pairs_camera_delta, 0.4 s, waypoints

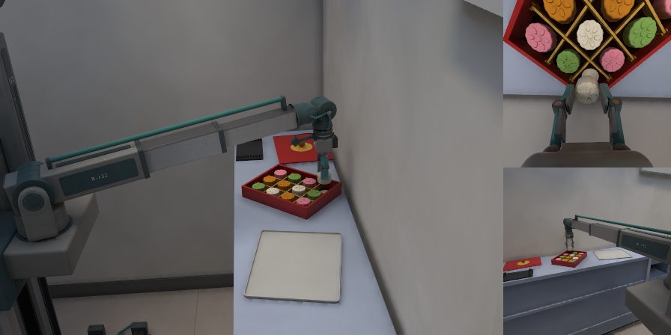R 241 15 1863, 6 90 43, -9 -43 90, 42. Base. Camera 938, -6 -90 -44

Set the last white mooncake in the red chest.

position x=+2 y=+4 z=+10 rotation rx=+0.2 ry=+0.0 rz=+0.0 grip=-2 | base forward=+0 left=+0 turn_left=+0.0
